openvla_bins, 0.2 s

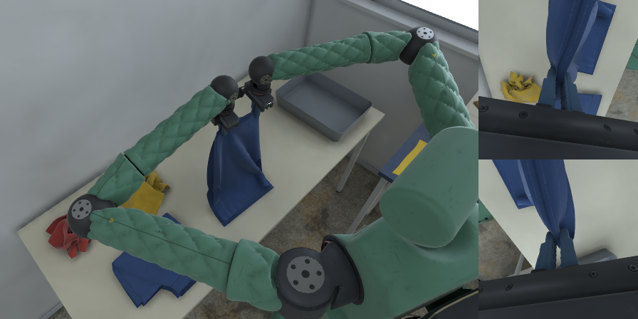R 61 -173 1197, -6 51 86, -58 -72 39, 8. L -57 -101 1147, -6 51 86, 58 72 -39, 9. Base. Camera 1219, -1 -59 -81

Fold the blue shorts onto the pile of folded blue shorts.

140 127 105 131 129 133 14 138 125 106 131 129 132 12 128 128 128
